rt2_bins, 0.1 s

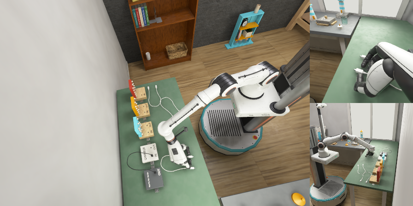R 533 454 780, -50 -2 -86, -5 100 0, 12, tips 24 43 154, 25 91 156, 9 62 105, -14 57 94, -30 56 84. Base. Camera 640 627 1818, 12 -50 -86, -99 -2 -12

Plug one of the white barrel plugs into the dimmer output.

0 128 128 126 128 128 128 233 128 128 128 128 128 128 128 128 128 128 128 128 128 128 128 128 128 128
